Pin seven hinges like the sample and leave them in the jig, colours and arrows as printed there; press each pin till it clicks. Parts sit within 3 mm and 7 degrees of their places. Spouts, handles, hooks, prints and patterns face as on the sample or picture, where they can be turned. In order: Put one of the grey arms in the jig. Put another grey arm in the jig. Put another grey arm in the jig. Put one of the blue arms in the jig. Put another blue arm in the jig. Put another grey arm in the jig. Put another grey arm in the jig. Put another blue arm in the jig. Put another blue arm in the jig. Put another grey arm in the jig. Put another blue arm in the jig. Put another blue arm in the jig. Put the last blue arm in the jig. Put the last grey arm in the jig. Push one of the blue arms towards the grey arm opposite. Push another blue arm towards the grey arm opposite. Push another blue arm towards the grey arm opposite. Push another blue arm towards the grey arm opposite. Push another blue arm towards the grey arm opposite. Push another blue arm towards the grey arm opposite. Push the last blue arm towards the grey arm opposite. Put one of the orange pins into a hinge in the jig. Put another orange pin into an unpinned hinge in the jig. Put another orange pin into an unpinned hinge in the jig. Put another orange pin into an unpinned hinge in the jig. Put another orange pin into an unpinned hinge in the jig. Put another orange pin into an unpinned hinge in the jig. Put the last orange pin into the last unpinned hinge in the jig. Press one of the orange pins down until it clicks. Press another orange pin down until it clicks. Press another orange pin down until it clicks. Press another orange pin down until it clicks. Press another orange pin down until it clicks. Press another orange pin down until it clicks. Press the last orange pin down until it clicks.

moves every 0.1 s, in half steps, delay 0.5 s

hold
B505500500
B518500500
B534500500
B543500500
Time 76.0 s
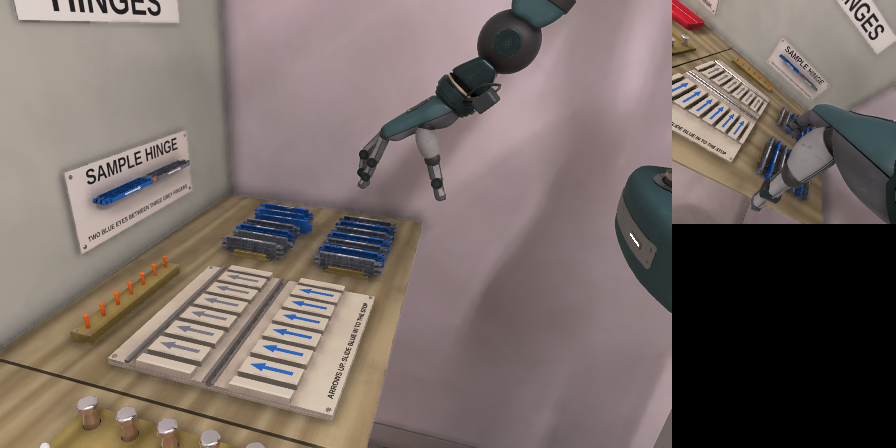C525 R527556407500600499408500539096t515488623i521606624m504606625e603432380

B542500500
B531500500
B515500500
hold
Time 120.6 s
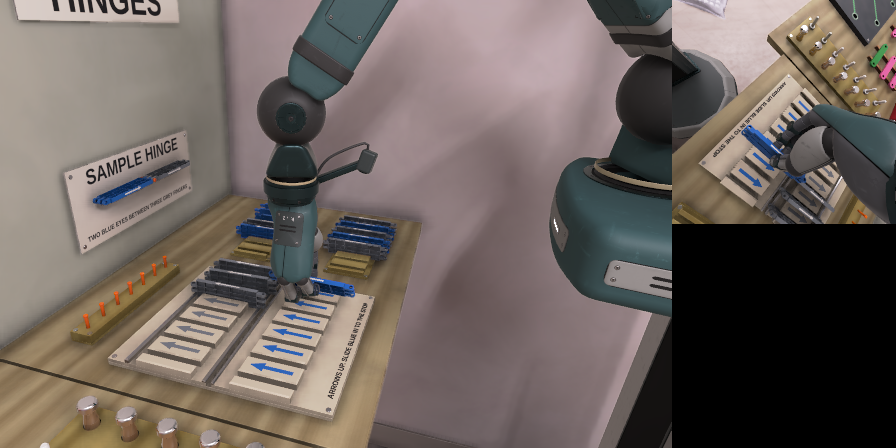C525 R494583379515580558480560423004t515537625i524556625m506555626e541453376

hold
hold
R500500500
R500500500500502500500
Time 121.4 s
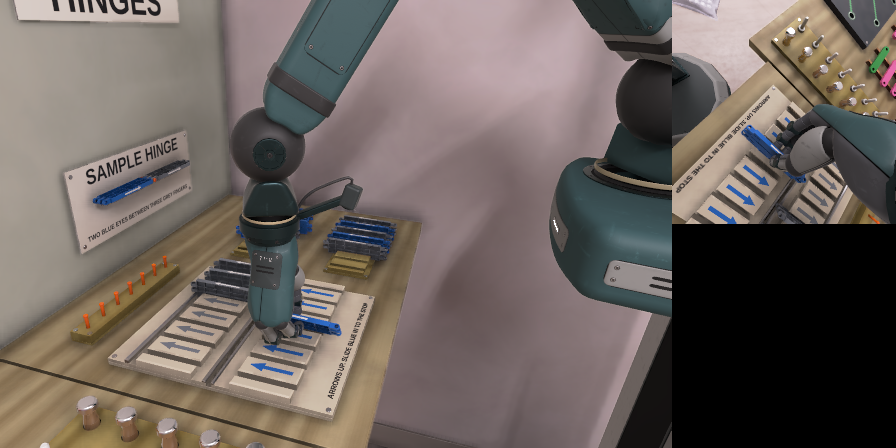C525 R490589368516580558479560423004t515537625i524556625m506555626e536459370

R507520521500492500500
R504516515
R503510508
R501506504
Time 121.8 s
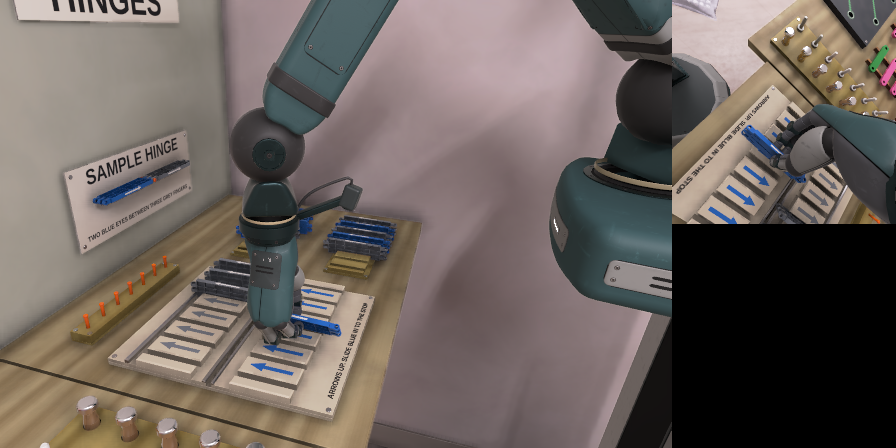C525 R490589368516580558479560423004t515537625i524556625m506555626e536459370

hold
hold
R500500503t500504499i500498500
R501500504t500501500i500499500m500499500
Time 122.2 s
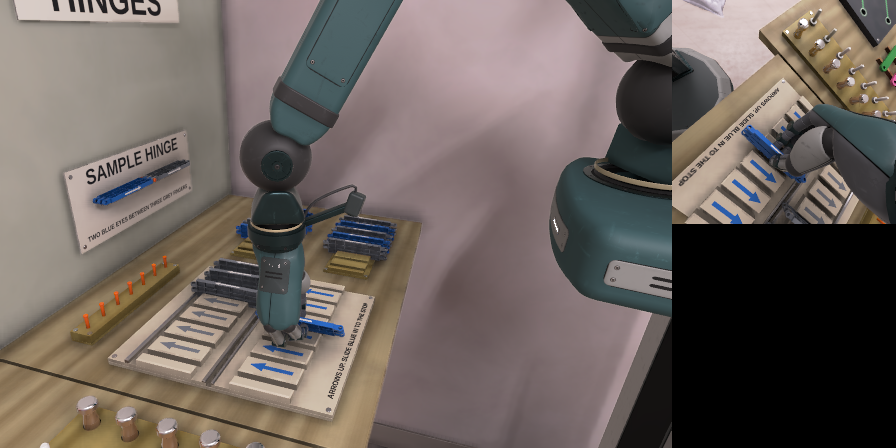C525 R491593372514580559482560422004t515537625i524556625m506555626e535461372

R501498504500502500500t500499500i500501500m500501500
R502498507500504500500t500497500i500503500m500503500
R502500510500504500500t500495500i500506500m500505500
R502500510500504500500t500495500i500506500m500507500
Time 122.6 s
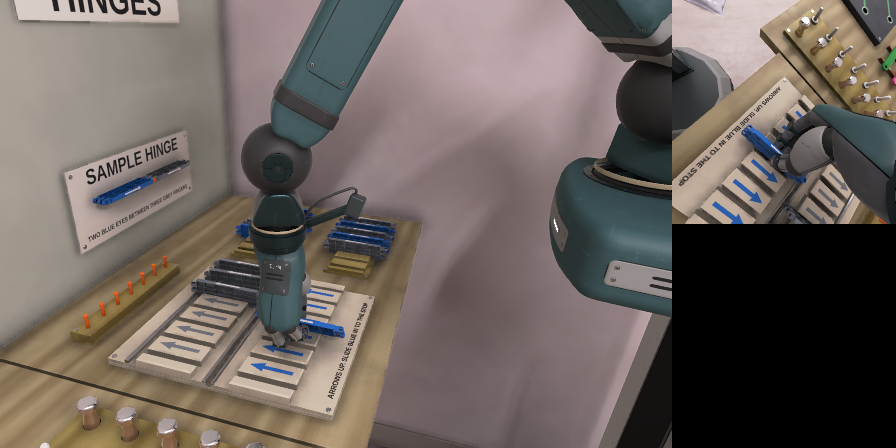C525 R491594372514580559482560422004t515536625i524556625m506555626e534461372

R502500510500504500500t500497500
R503500511
R504500510
R502500507
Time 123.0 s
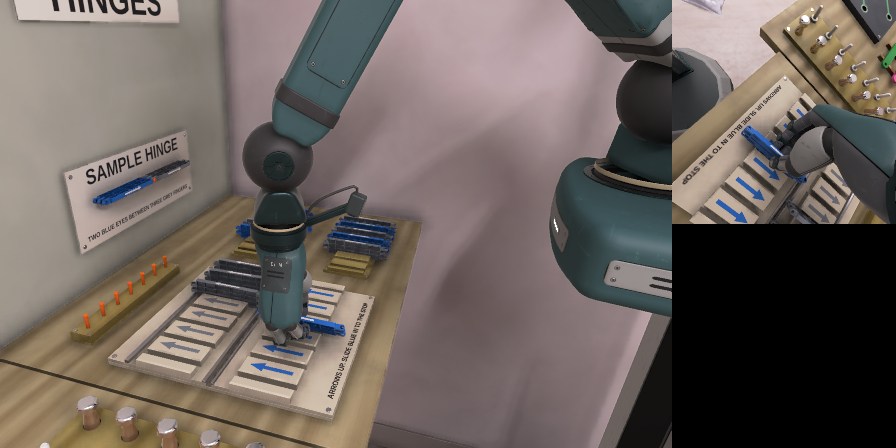C525 R492593374515580558481560423009t515534625i524558626m506557626e534461373

R501502504
hold
Rm501500500
hold
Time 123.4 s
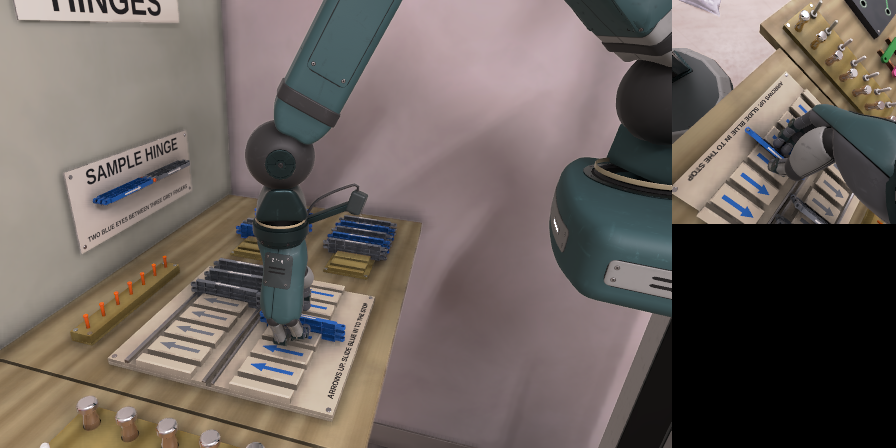C525 R492594376516580558479560423018t515530625i524563626m506563626e534460374

hold
R500500500t500501500
Rm500501500
R500496497t500502500i500498500m500499500
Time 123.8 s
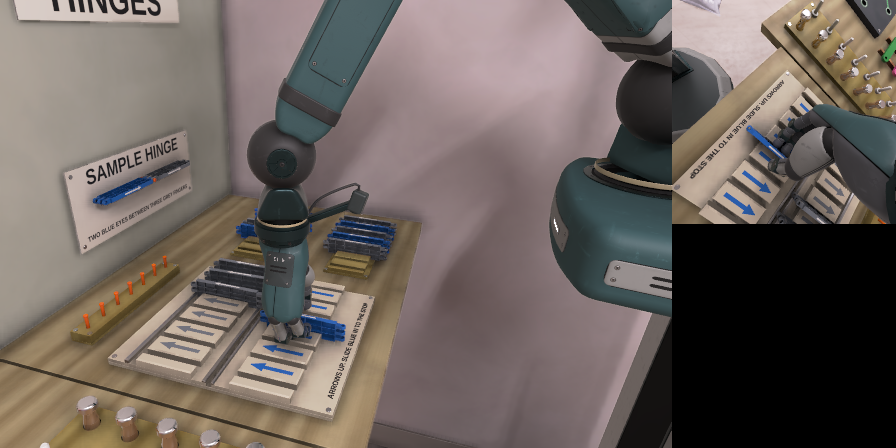C525 R492594376516580558479560423018t515530625i524563626m506563626e534460375

R498488493
R497480492
R497474494
R496474510500502500500
R488476536
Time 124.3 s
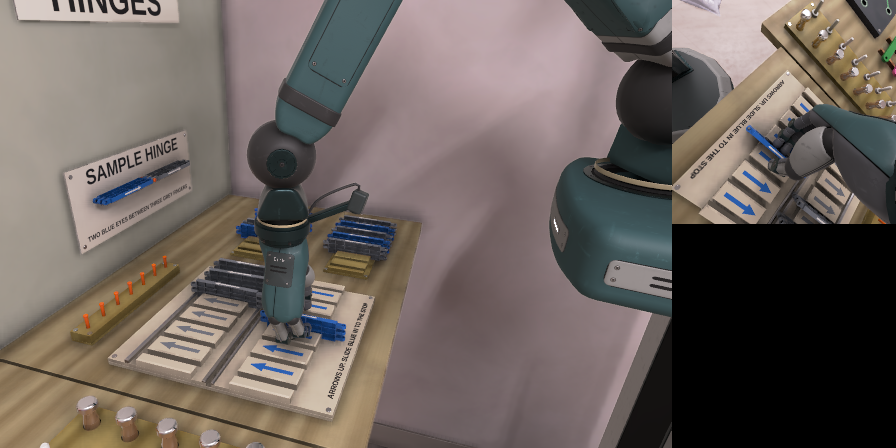C525 R492594376516580558479560423017t515531625i524563626m507562625e534460375

R477484564500504500500
R469492587500504500500
R463496598500504500500
R463498601500504500500
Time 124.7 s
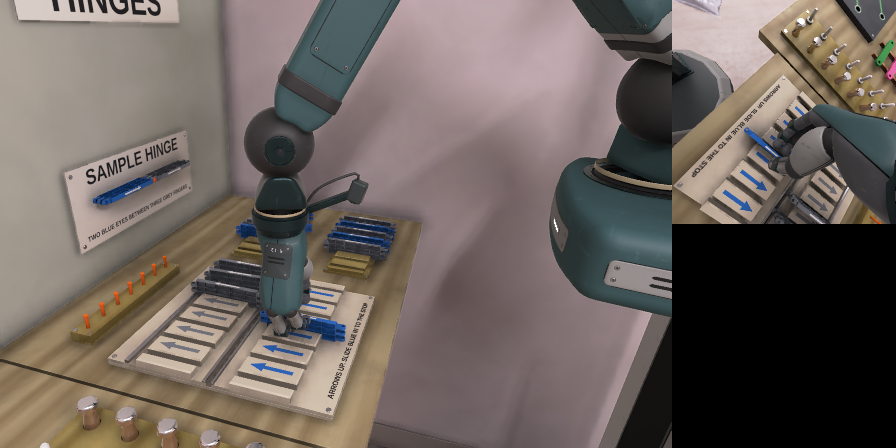C525 R492589375516580558479560423014t515532625i524561626m507561625e536458374

R463500601
R465500602
R465500602
R465500602
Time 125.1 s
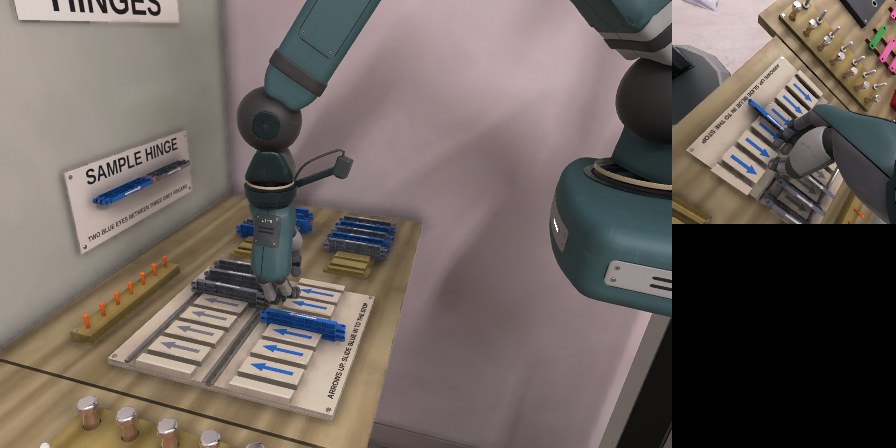C525 R487586390518580558477560424014t515532625i524561626m507561625e537458381

R463500601
R463500601500498500500
R465500599500496500500
R465502599501496501500
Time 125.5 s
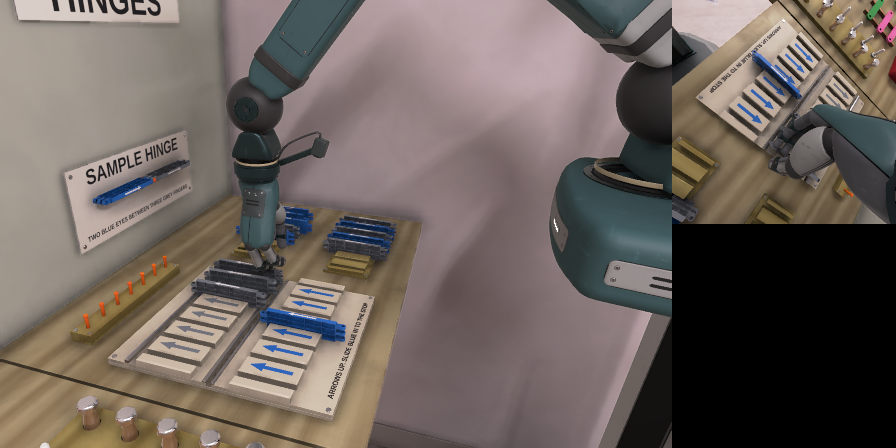C525 R479586411519580557476560424014t515532625i524561626m507561625e533462392

R472506587501496501500
R480514564501496501500
R486516537
R492510517
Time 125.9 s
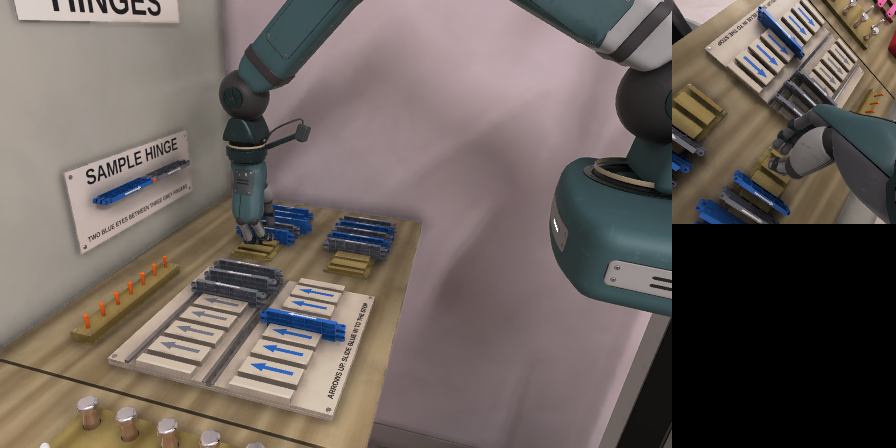C525 R472586433518580557477560424014t515532625i524561626m507561625e531470403

R496504507
hold
hold
hold
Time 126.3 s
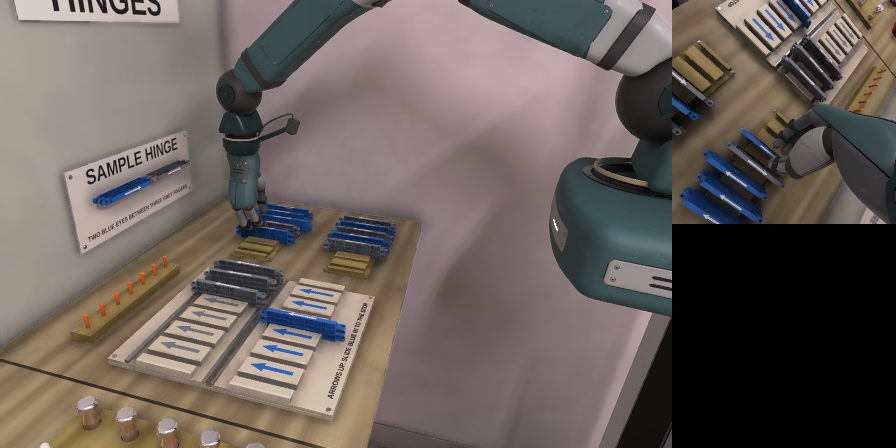C525 R466588449516580558479560423014t515532625i524561626m507561625e528479412

R507512498
R514522497
R513526498
R507522498
R503520500
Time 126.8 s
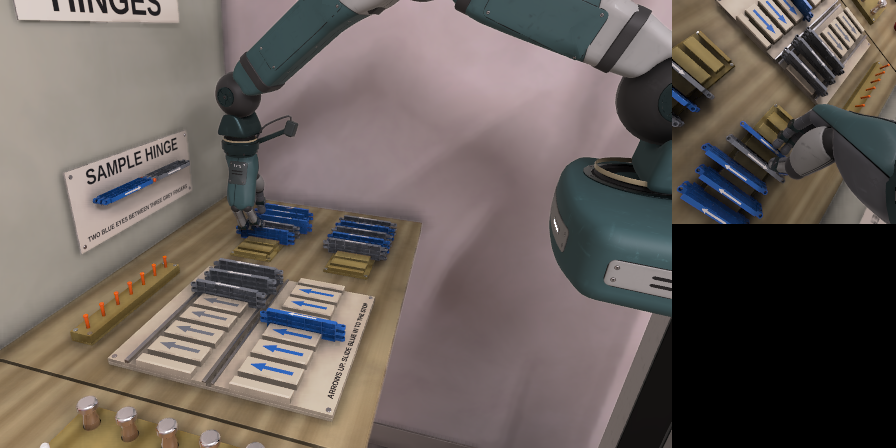C525 R466589451516580558478560423014t515532625i524561626m507561625e528481414

R501516501
R500510500
R499506496
R498504490
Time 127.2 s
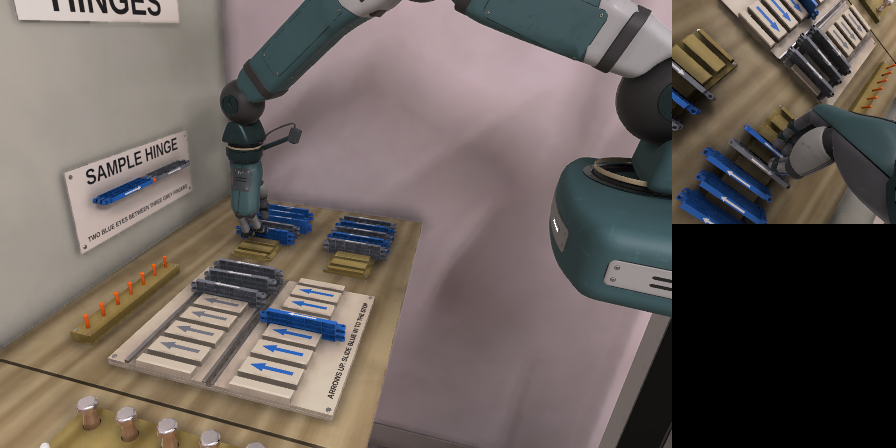C525 R467593450516580558478560423014t515532625i524561626m507561625e527482414

R497502489
hold
R499502496i500502500m500503501
R500502497
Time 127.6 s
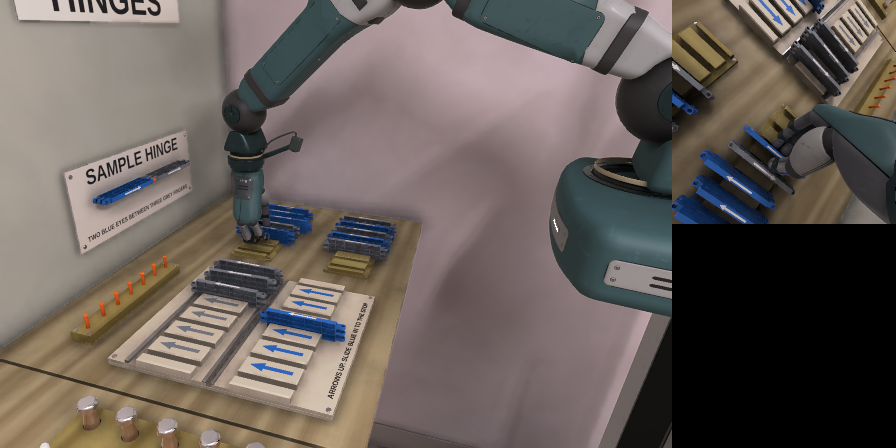C525 R468596450516580558478560423014t515532625i524561626m507561625e527484414

Rm500505501
Rt500505499i500498500m500500501
R500502500t500507499i500497500m500498501
R501504501i500496500m500497501
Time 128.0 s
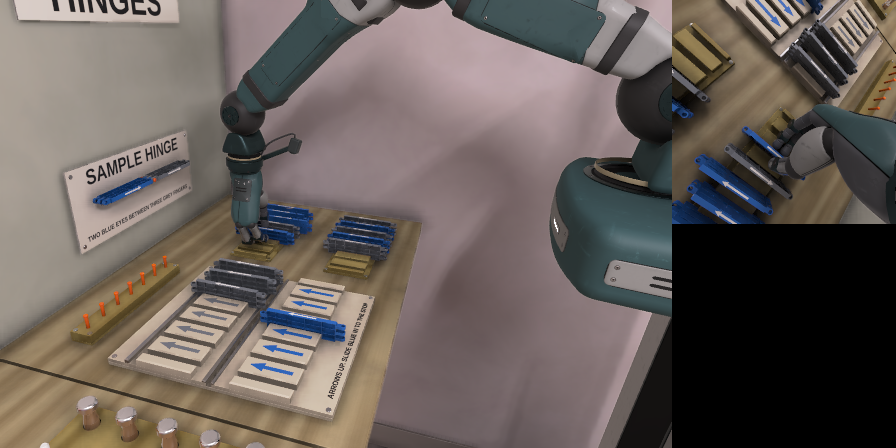C525 R467596449516580558478560423012t515532625i524560625m507559625e526484413

R501504504t500499500i500496500m500501500
Rt500499500i500496500
Rt501503499i500501500m500499500
Rt501508498i499500500m500498500
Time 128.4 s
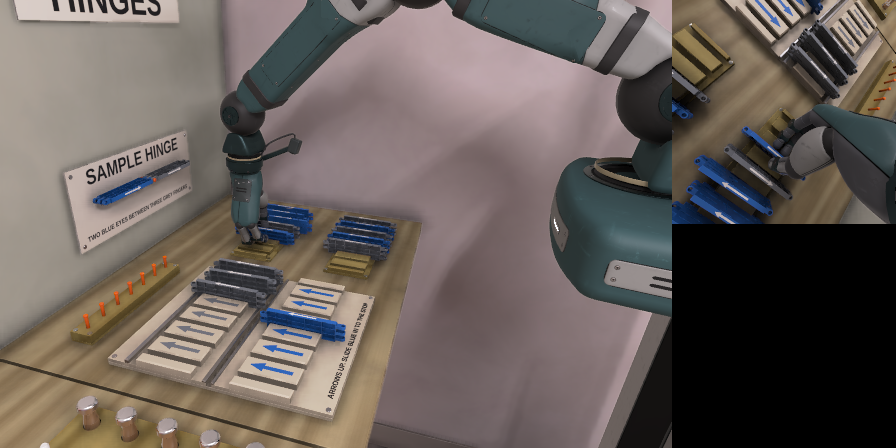C525 R467596449516580558478560423011t515533625i524560625m506558624e526484413

Ri499500499
hold
Ri500499499m500498499
hold
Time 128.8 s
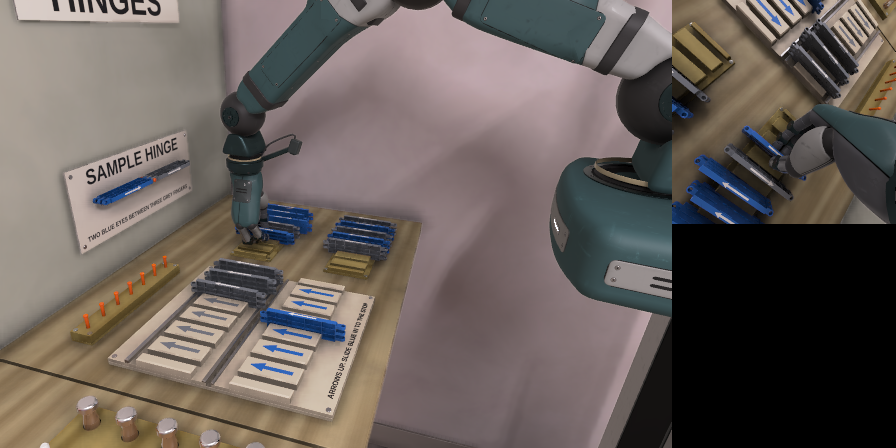C525 R468597449516580558478560423007t515534625i524556625m506557625e526484414

Ri500498500
R500500500
R499496496
R498490493
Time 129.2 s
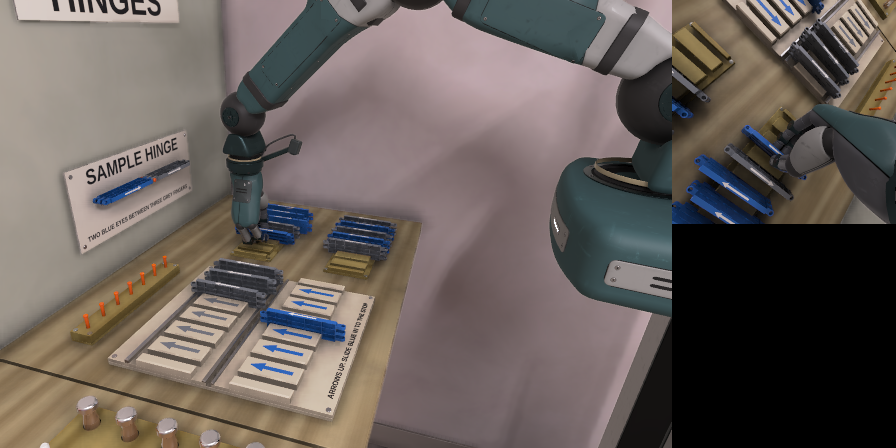C525 R468597449516580558478560423005t515537624i523557625m506556625e526484414

R498484493500500500500
R498478493
R498474493t499504499m500497499
R501460487
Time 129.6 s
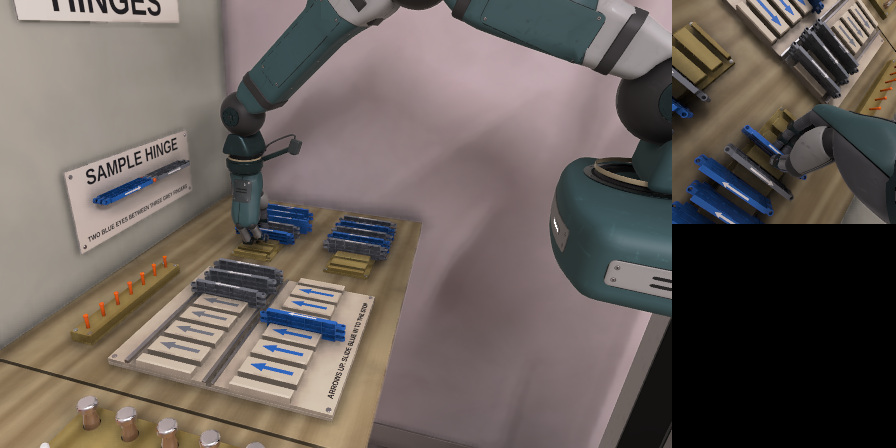C525 R468597449516580558478560423005t515537624i524557625m507556625e526484414

R504446476
R513452446500502500500
R521468415500504500500
R524486395500504500500
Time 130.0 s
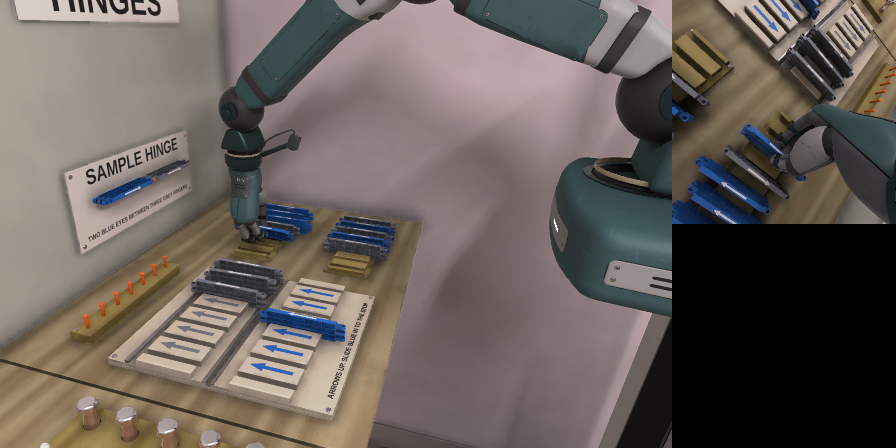C525 R467594448516580558478560423005t515538624i524557625m507557625e527482413

R525494391499504499500
R527500392
R527500392
R527500389
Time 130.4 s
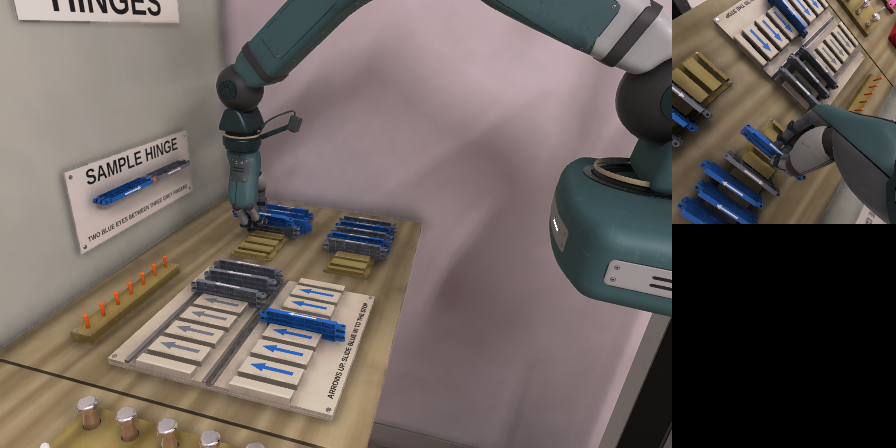C525 R468585441516580558478560423005t515537624i524557625m507557625e530473408

R527500389
R527500392
R527500392
R528500391500498500500
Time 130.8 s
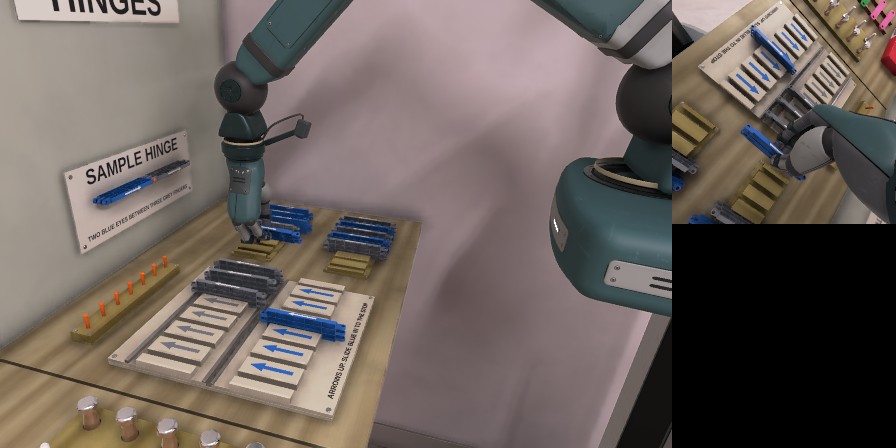C525 R473583419518580558476560424005t515537624i524557625m507557625e532465397

R528500391
R527504392500498500500
R525510396500496500500
R519522421
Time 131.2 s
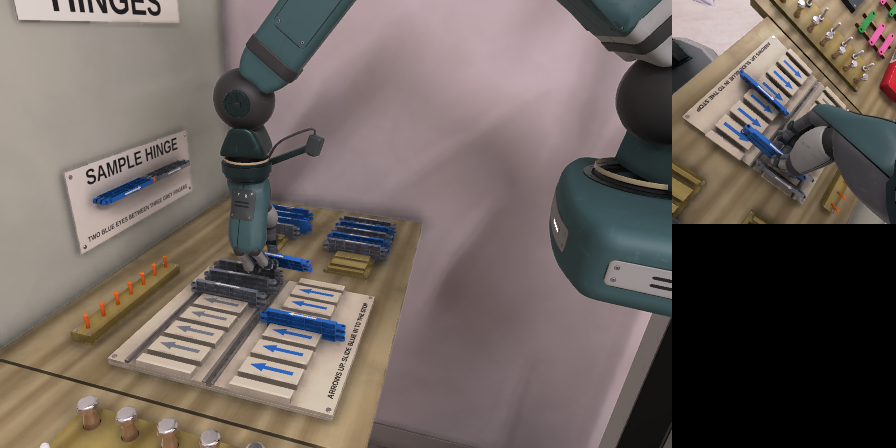C525 R479583395518580558476560424005t515537624i524557625m507557625e535460385

R512532450
R507528476
R503516489
R500506497500500500500
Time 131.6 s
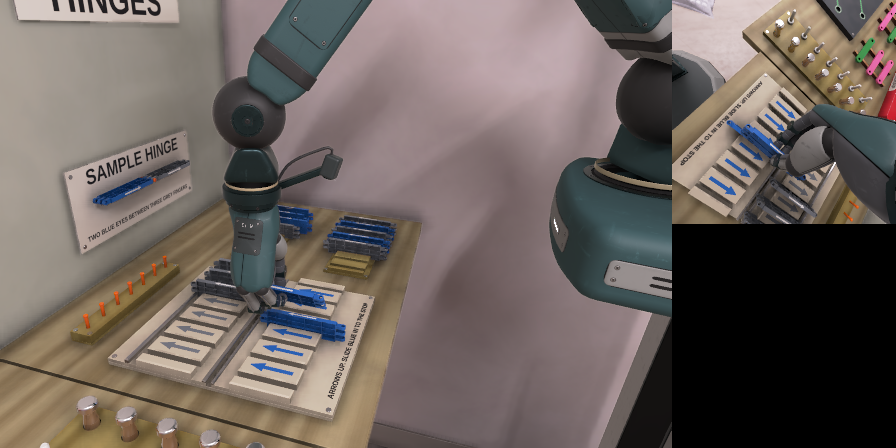C525 R485583372517580558477560423005t515538624i524557625m507557625e537458373

hold
hold
R500498500
hold
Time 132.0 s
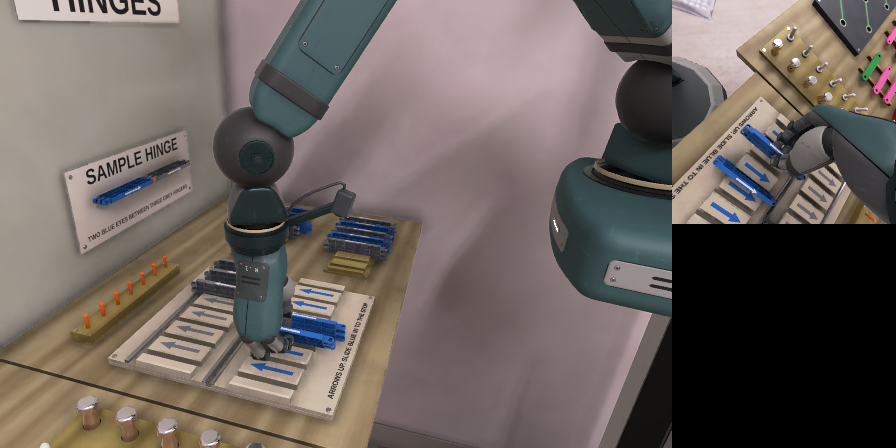C525 R488588360516580558478560423005t515538624i524557625m507557625e536460366

hold
R504510513500496500500
R507518524
R506518525500496500500
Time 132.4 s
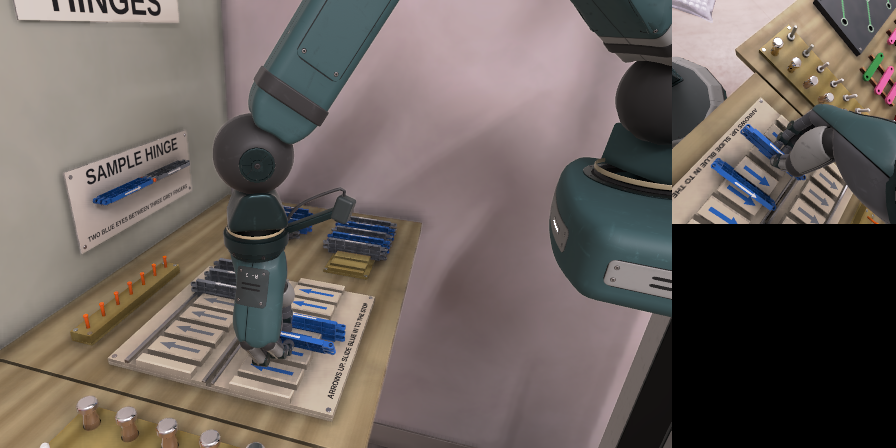C525 R488589359516580558478560423005t515538624i524557625m507557625e536461366

R503514517
R503510508
R501506504
Rt501503499m499496498
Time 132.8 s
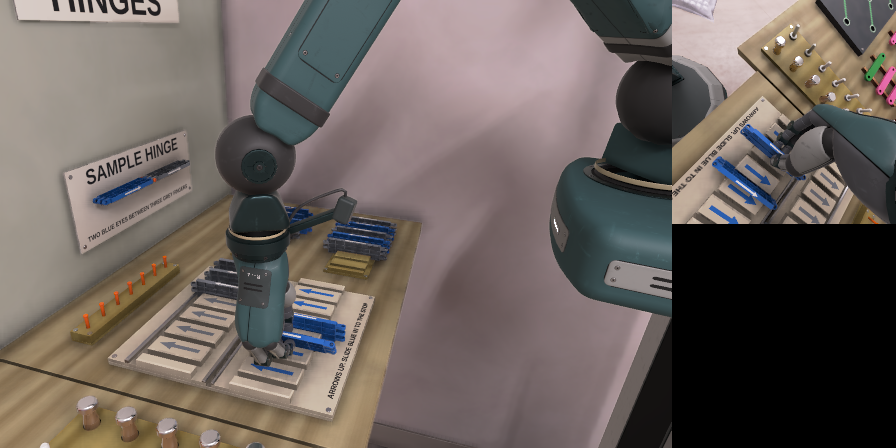C525 R488590361515580558480560423005t515538624i524557625m507557625e535461366

hold
R500500500
hold
Rt500503499m500498499
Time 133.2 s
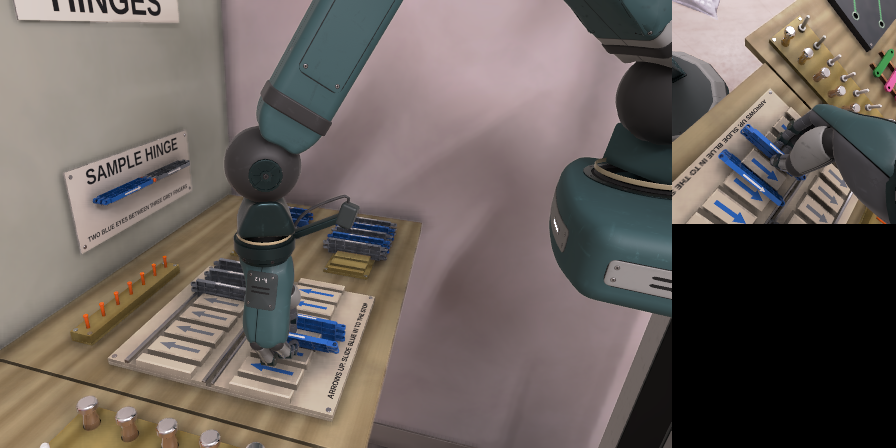C525 R489593364515580558481560423005t515538624i524557625m507557625e534462368

Rt500501500i500499500m500499500
R500500503t500499500i500501500m500501500
R500500506500502500500t500497500i500504500m500503500
R502500507t500495500i500505500m500505500
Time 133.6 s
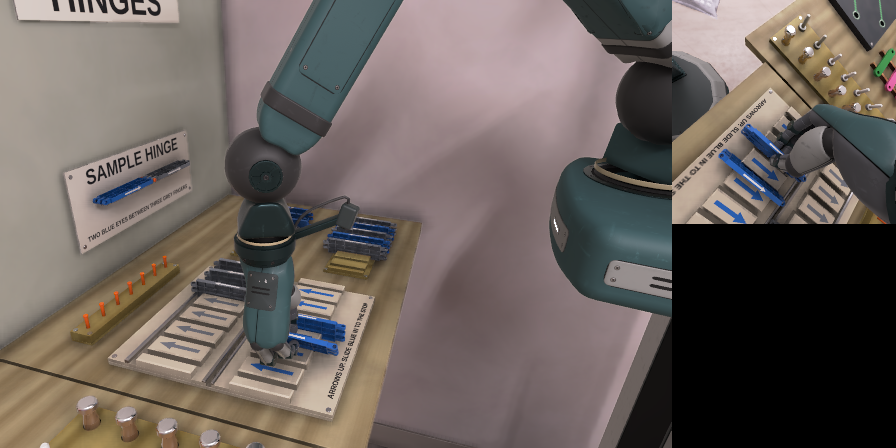C525 R489593364515580558481560423005t515537624i524557625m506556625e534462368

R503500508500502500500t500496500m500505500
R503502508500502500500
R503502508500502500500i500501500
R503500508500502500500t500499500
R503500508
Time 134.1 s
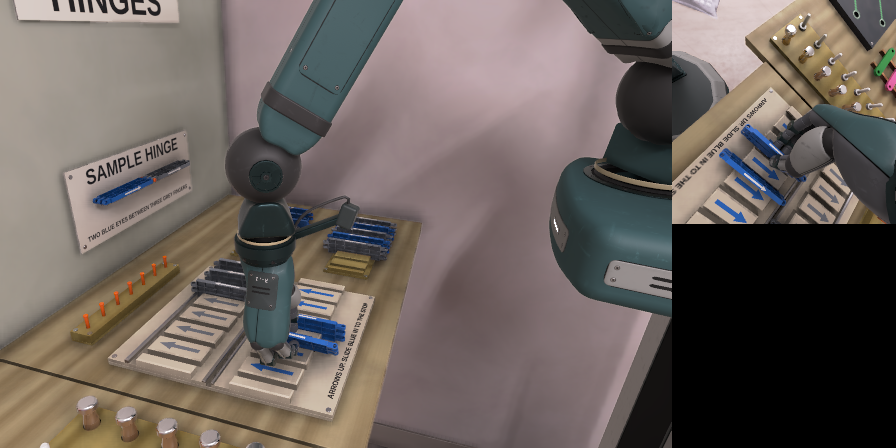C525 R489593365515580558480560423008t515535624i524558625m506557625e534462368

R502500507
R501502504
hold
hold
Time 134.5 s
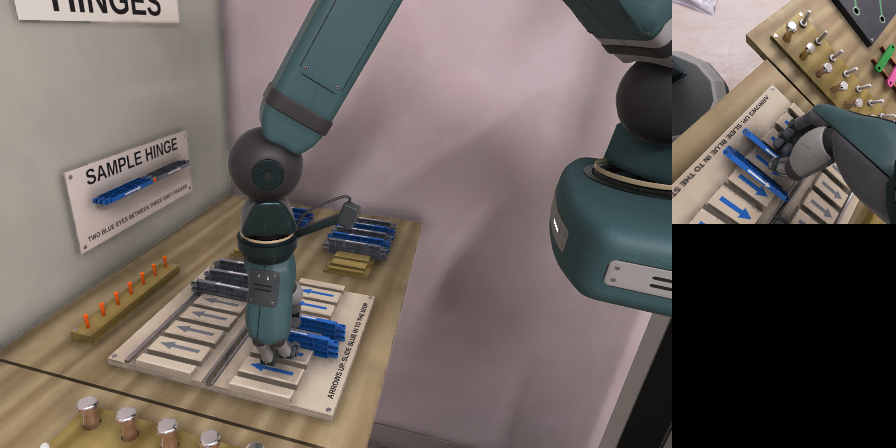C525 R489594366516580558479560423016t515532624i524562626m506562625e534462369

Rm500501500
R500498500t500501500i500499500
R499492496t500505499i500497499m500498499
R498484493t501512497i499494498m500495498
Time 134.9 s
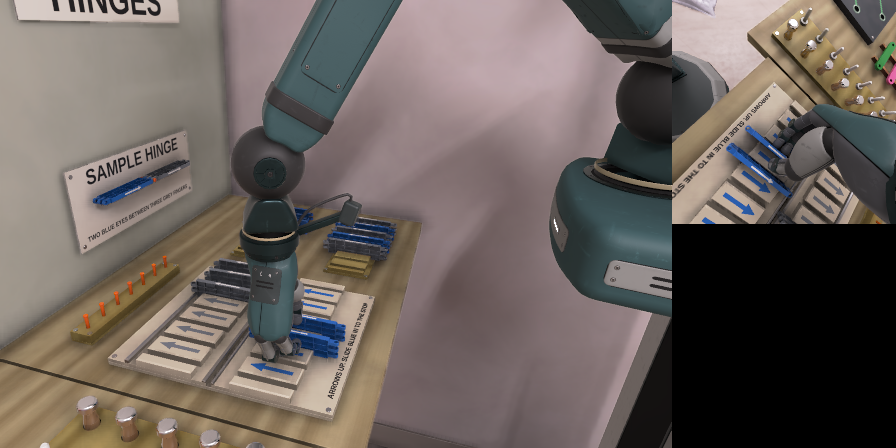C525 R490594368516580558479560423016t515531624i524563626m506562625e534462370

R498476493t502517494i499492497m500492497
R500472497t500496501i500502501m500502501
R506474520m500504502
R513480546500498500500
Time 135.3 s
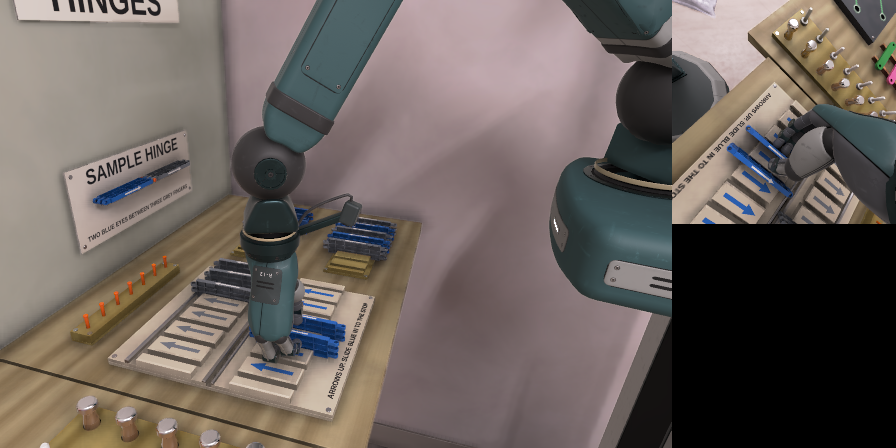C525 R490594368516580558479560423016t515531624i524562626m506562625e534462370

R519488572m500501501
R525494589500498500500
R528498597
R528500600
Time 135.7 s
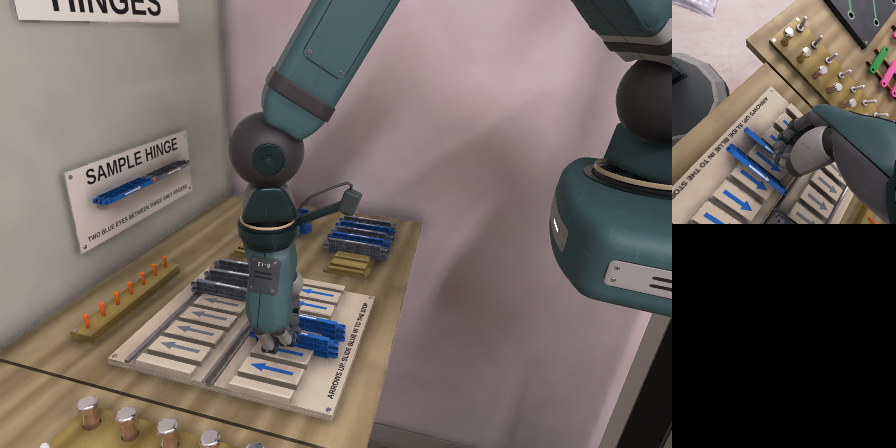C525 R489589366516580558479560423000t516543621i523557624m506557623e536459370

R528500597
R528500597
R527500599
R528500600
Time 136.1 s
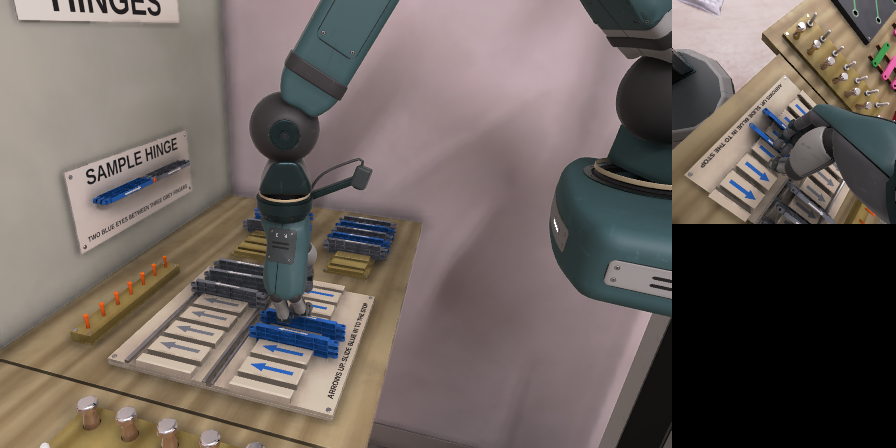C525 R493586380515580558479560423014t515533624i523561625m506561625e539455377

R527498599
R528498597500502500500
R527502596
R525504592
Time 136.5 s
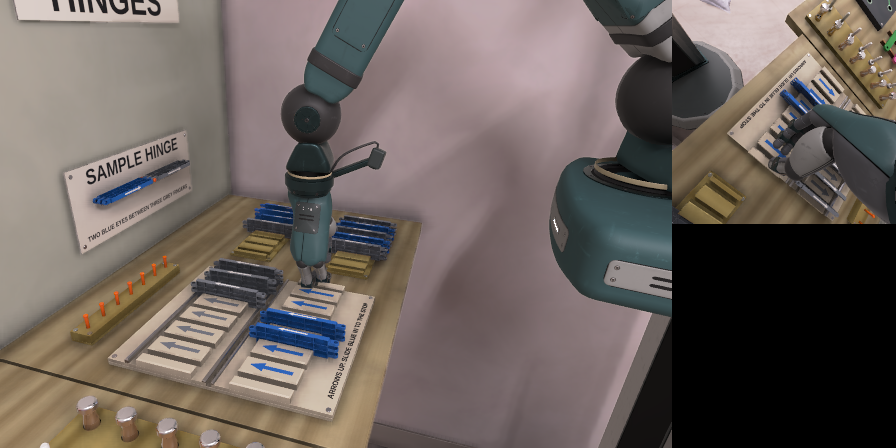C525 R499586401515580558480560423014t515532624i523561625m506561625e542453388

R519510572
R513516546500502500500
R507514524
R502506510500500500500
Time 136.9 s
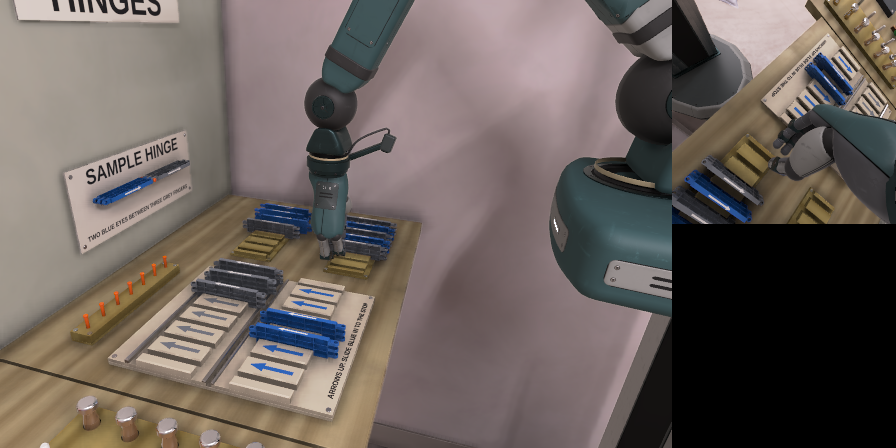C525 R506586422515580558479560423014t515532624i523561625m506561625e545452400

R500502503
hold
R500500500
hold
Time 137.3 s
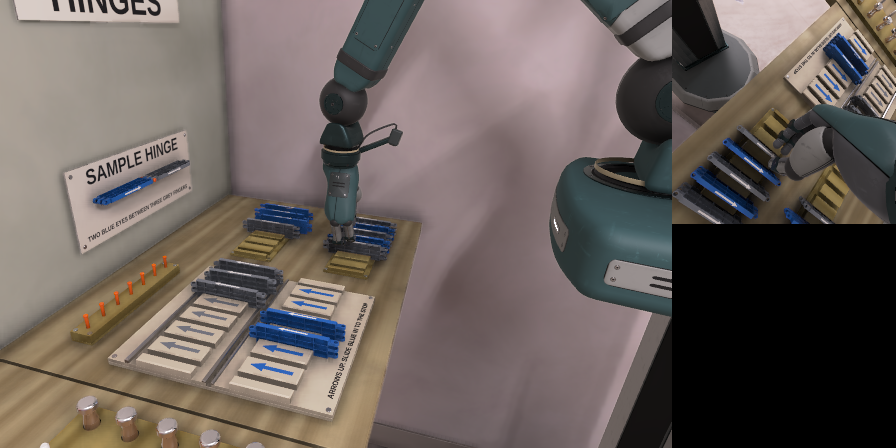C525 R510588437516580558479560423014t515532624i523561625m506561625e546454409

hold
hold
R507512498
R513522496
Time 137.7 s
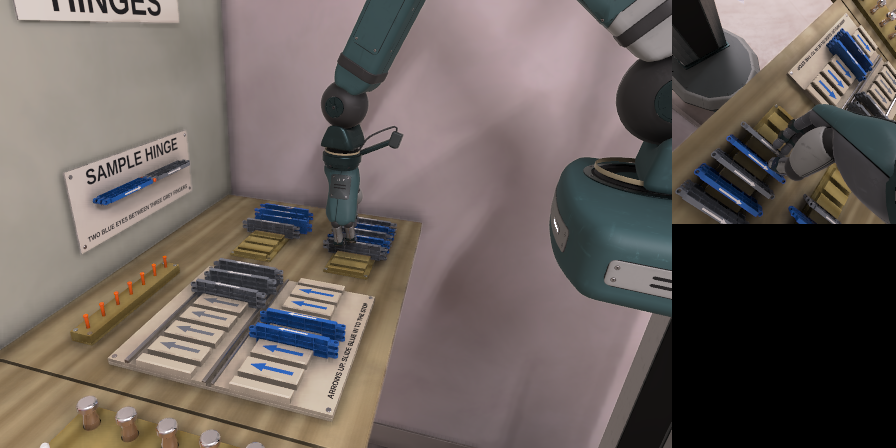C525 R511589438516580558479560423014t515532624i523561625m506561625e546455410

R513526496
R508522497
R506518500
R501516501
R500512500
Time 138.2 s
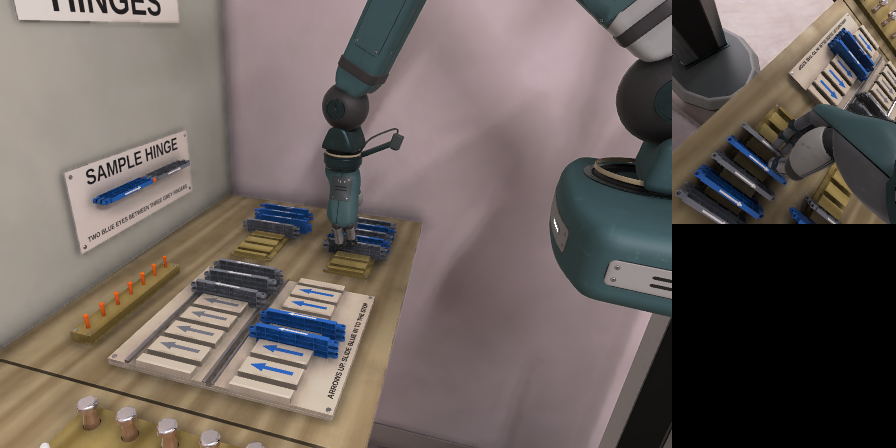C525 R511591438516580558479560423014t515532624i523561625m506561625e546455410

R499506496
R497504492
R497502489
hold
